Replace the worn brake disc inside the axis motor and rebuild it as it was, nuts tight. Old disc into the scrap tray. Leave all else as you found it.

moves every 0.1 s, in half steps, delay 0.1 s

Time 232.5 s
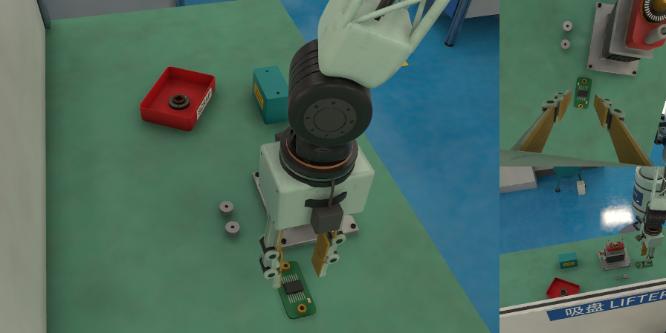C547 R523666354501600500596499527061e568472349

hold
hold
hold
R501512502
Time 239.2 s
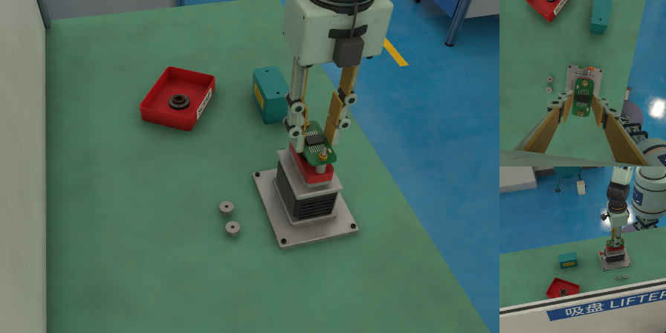C547 R531637400500600500596500527047e593456375

hold
hold
R500502500500502500514
hold
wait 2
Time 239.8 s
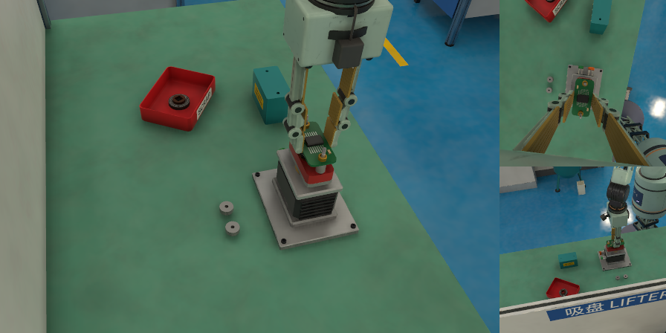C547 R530638400500600500597500526048e593456375

hold
hold
R500490500
R500472500
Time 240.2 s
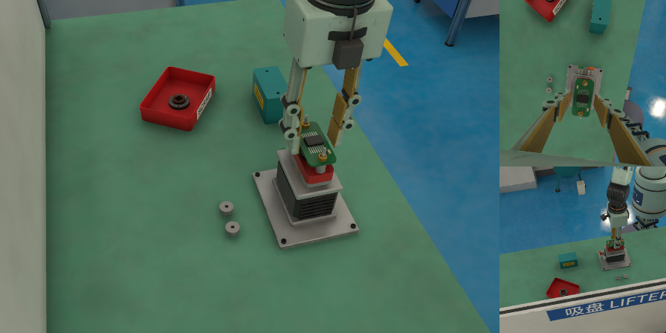C547 R530638400500600500597500526061e593456375

R500452503
R498436507
R494438525500500500503
R492456552
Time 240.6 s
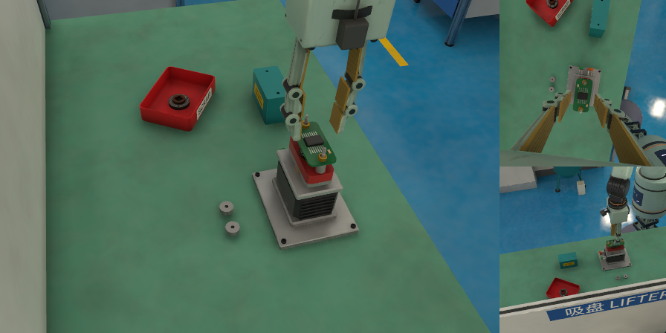C547 R530628401499600500597501526061e599451373

R486484577499498498505
R482506592
R480522599
R481534600
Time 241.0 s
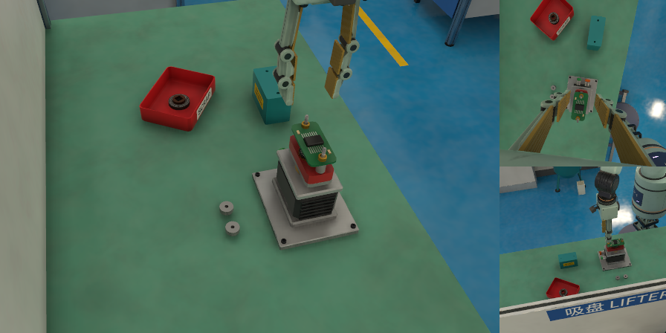C547 R528623415500600499596500527066e600452380

R483540599503500500504
R483544596
R484548593
R484552593
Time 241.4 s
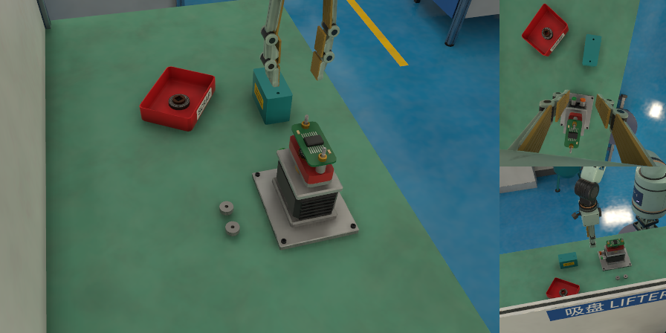C547 R524631436501600498596500527070e594462394

R484554591
R483556589
R485560585504500502503
R487564578
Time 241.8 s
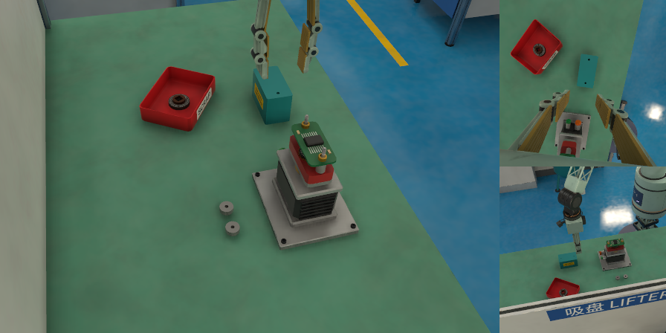C547 R520642456501600498596500527070e588475408

R488560563
R491550540
R497534520
R501516507
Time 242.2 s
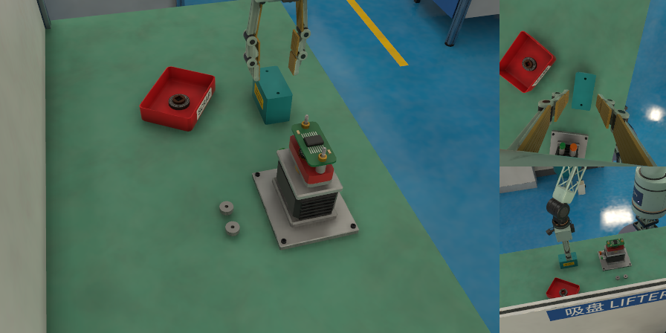C547 R518654469501600498596500527073e583487418

R500504500504500502500
hold
hold
R500520503
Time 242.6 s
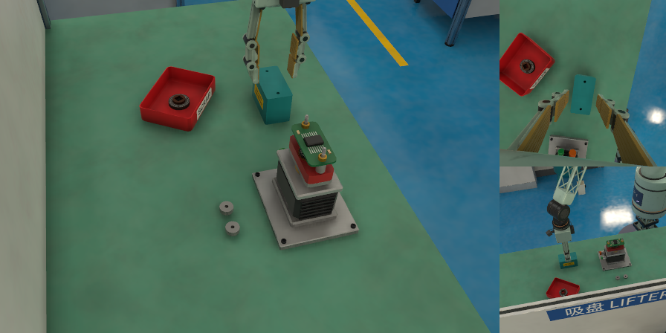C547 R518656470500600500596500527073e583487418

R500538503
R498554501
R498552501
R498546501
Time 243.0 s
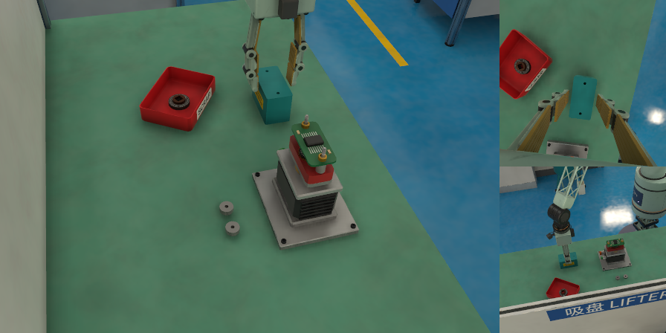C547 R518663470500600499596500527073e580492420

R500534500
R500514500
R500504500
hold
